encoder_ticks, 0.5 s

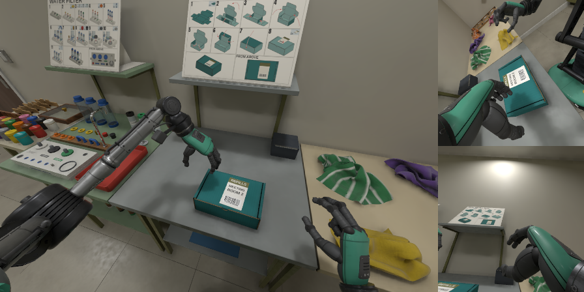R joints -51 58 -13 135 68 62 -19, 316 -212 184, 91 35 -24, 36 -33 87, 45, tips 15 17 124, 24 77 126, 6 77 125, -10 40 66, -21 39 60. L joints 50 28 -39 92 75 -97 -51, 469 99 161, 1 15 -99, 9 98 15, 74, tips 15 -3 124, 21 -90 125, 4 -92 125, -12 -91 122, -27 -89 109. Torso joints 351. Base. Head 4 38. Camera 102 5 559, 77 6 -64, 7 -100 0
1464,2713,1895,3580,2827,2752,1828,45,15,17,124,24,77,126,6,77,125,-10,40,66,-21,39,60,2620,2372,1605,3091,2903,949,1470,74,15,-3,124,21,-90,125,4,-92,125,-12,-91,122,-27,-89,109,351,0,0,2048,2094,2475

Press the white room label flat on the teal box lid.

1465,2713,1894,3580,2826,2751,1827,45,15,17,124,24,77,125,6,77,125,-10,40,65,-21,39,59,2618,2244,1520,2978,2813,1048,1472,70,15,-5,124,21,-89,125,4,-90,125,-12,-90,122,-27,-91,108,351,0,0,2048,2094,2475
